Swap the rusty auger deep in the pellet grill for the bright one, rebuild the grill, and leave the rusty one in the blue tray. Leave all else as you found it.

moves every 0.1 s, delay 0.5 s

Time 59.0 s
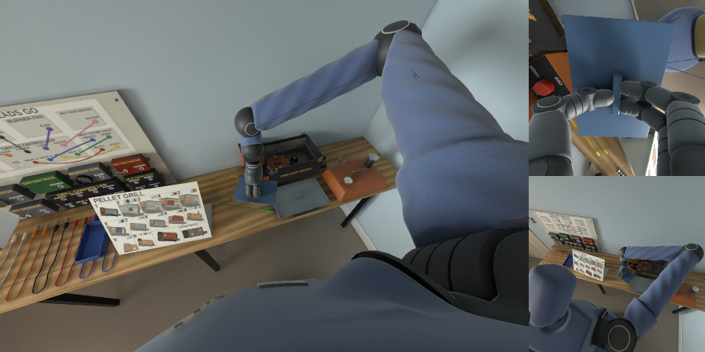C552 R483674362501600500493500400006t500485657i515513659m485513659e572543390 E486552

R483553488
R490550494e490541496
R494542498500501501500e499538495
R496532499e505535495
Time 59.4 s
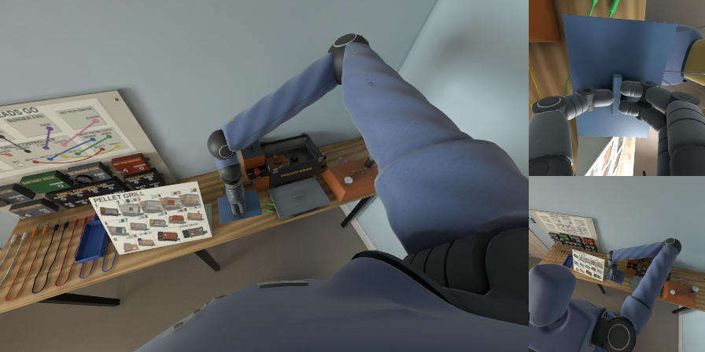C552 R466687349501600500527500404006t500485657i515513659m485513659e548554391 E486552

R498522499e505525496
R500515499e505514498
R500508499e503506499
hold
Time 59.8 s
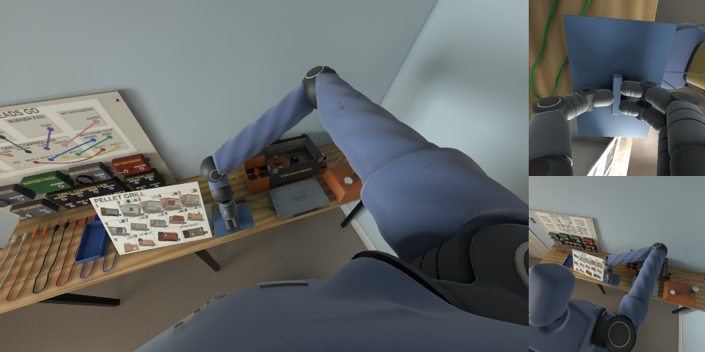C552 R460710344501600500530500405006t500485657i515513659m485513659e541573389 E486552

hold
R499500499t500513492i500488494m500488493
Rt500505498i500496498m500496498
Rt500499500i500501500m500501500
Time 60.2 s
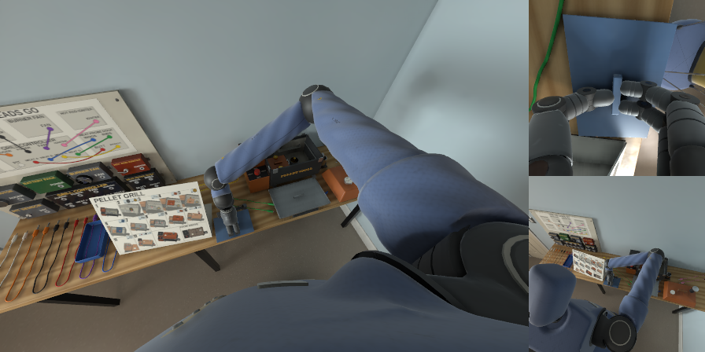C552 R459719344501600500530500404006t500485657i515513659m485513659e541580388 E486552

Rt500498500i500502500m500502500
Rt500497500i500503500m500503500
Rt500496500i500504500m500504500
Rt500494501i500507501m500507501
Rt500493501i500508501m500508501
Rt500494501i500508501m500508501
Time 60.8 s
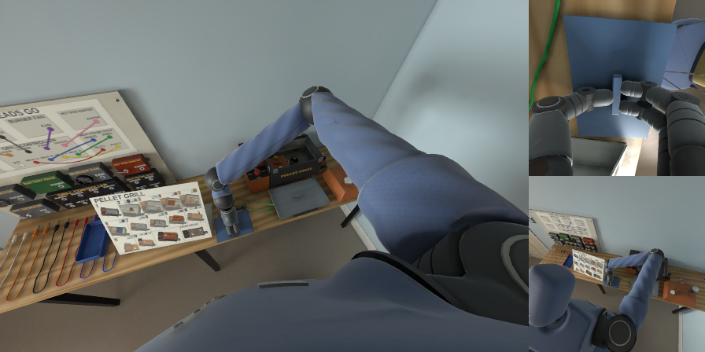C552 R459720344500600500529500404008t500483658i515514659m485514659e541581388 E486552

R500500499t500495501i500506501m500506501
R500498499t500497502m500504502
R500487499i500503502
R500476499t500503500i500501500m500501500
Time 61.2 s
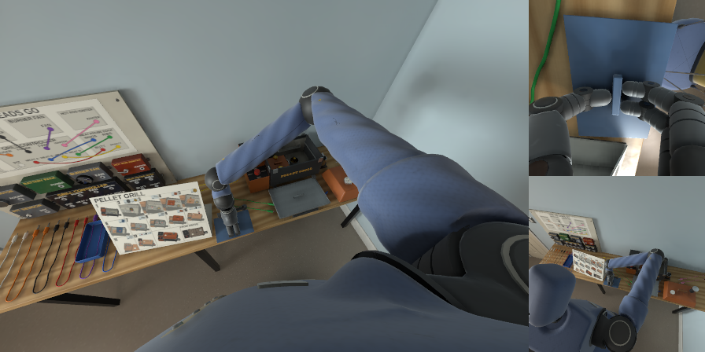C552 R459720344500600500529500404017t500479657i515518659m485518659e541581388 E486552

R500473499t500507498i500497499m500497498
R500478499t500503499i500496499m500497499
R499487499t500503499i500497499m500497499
Rt500505497i500495498m500495498
